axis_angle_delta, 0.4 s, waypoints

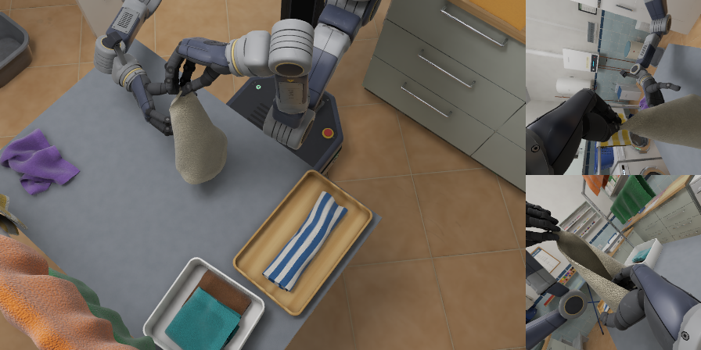R 465 50 224, -49 86 -10, 87 50 0, 55, tips 15 12 124, 21 82 126, 4 81 126, -12 82 121, -28 85 110. L 496 100 396, 62 -26 -74, 17 97 -20, 0, tips 12 -41 124, 21 -48 125, 4 -47 125, -12 -47 122, -28 -49 110. Base. Camera 766 494 1099, -30 -23 -93, -61 79 0

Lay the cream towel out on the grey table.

right position: -0.9 -3.4 -3.8; rotation: 0.02 0.06 1.00 8.2; gripper: 5.4; thumb: 0.0 0.0 0.0; index: 0.0 0.0 0.0; middle: 0.0 0.0 0.0; ring: 0.0 0.0 0.0; little: 0.0 0.0 0.0
left position: 0.0 0.0 0.0; rotation: 0.61 -0.06 -0.79 0.1; thumb: 0.7 -3.3 -1.8; index: -0.3 1.8 -0.9; middle: 0.2 1.1 -0.6; ring: 0.0 -0.1 0.0; little: 0.0 0.0 0.0
base: 0.0 0.0 0.0
